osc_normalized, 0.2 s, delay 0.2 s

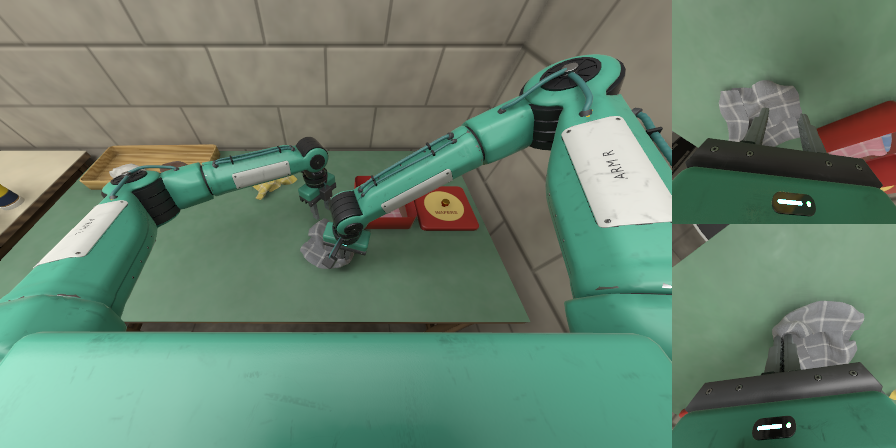R 432 -26 90, 6 -1 -100, 28 96 1, 3. L 591 48 91, -9 -8 -99, 75 -66 -1, 44. Base. Head 0 54. Camera 129 1 666, 58 0 -82, 0 -100 0

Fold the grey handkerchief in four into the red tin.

[-0.017, 0.001, -0.008, -0.001, -0.010, 0.035, 0.90, -0.031, -0.115, -0.052, -0.009, 0.006, -0.053, 0.20, 0.000, 0.000, 0.000, 0.000, 0.000]
